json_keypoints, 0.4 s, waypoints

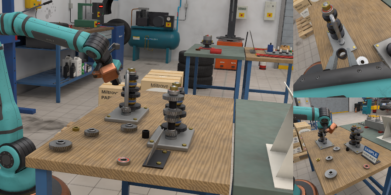R 491 92 207, 16 68 -71, 97 -23 0, 29. Base. Camera 983 -1557 536, -20 95 -23, 97 22 5
{"arm": {"points": [471.2, 10.6, 292.7, 467.0, 97.8, 206.9, 514.3, 86.6, 206.9]}, "base": [0.0, 0.0, 0.000]}

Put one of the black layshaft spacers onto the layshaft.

{"arm": {"points": [484.9, 120.8, 348.4, 488.2, 207.3, 263.2, 524.4, 197.7, 263.1]}, "base": [-0.9, 0.0, 0.000]}
